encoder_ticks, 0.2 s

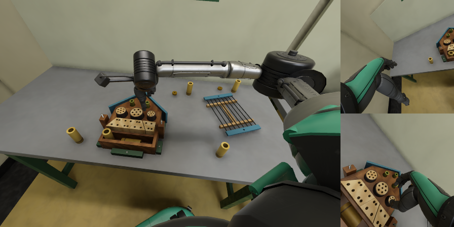R joints 84 49 -83 120 46 -89 83, 491 -139 143, -1 -1 -100, 97 -24 -1, 43, tips 15 18 124, 24 76 125, 6 76 125, -10 40 65, -21 39 59. L joints 108 85 -62 117 94 -91 24, 410 330 396, 0 0 -100, -99 16 0, 96, tips 15 12 123, 21 -106 124, 4 -106 125, -13 -107 122, -28 -104 102. Torso joints 271. Base. Head -28 43. Camera 114 -39 504, 58 -34 -74, -46 -88 4
3002,2608,1101,3409,2571,1041,2996,43,15,18,124,24,76,125,6,76,125,-10,40,65,-21,39,59,3278,3011,1338,3378,3123,1012,2326,96,15,12,123,21,-106,124,4,-106,125,-13,-107,122,-28,-104,102,271,0,0,2048,1731,2537

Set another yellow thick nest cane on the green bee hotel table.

2993,2715,1117,3382,2592,1134,2898,43,15,18,124,24,75,125,6,76,125,-10,40,65,-21,39,59,3278,3011,1338,3378,3122,1012,2327,96,15,12,123,21,-106,124,4,-106,125,-13,-107,122,-28,-104,102,272,0,0,2048,1732,2537
